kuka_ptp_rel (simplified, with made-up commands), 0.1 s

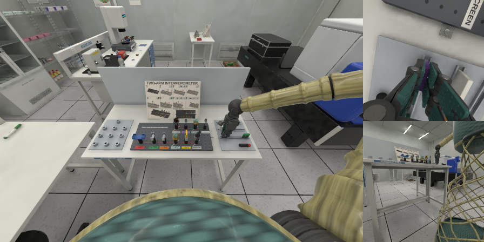R joints 131 54 23 119 -83 -52 -34, 610 -367 912, 0 0 -100, 99 -11 0, 8. Torso joints 707. Base. Camera 131 -10 1557, 70 -8 -71, -12 -99 0

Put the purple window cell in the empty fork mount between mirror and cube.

PTP_REL {A1 1.17, A2 0.18, A3 -0.08, A4 0.19, A5 0.85, A6 -0.77, A7 -0.78}
GRIP(0.0)
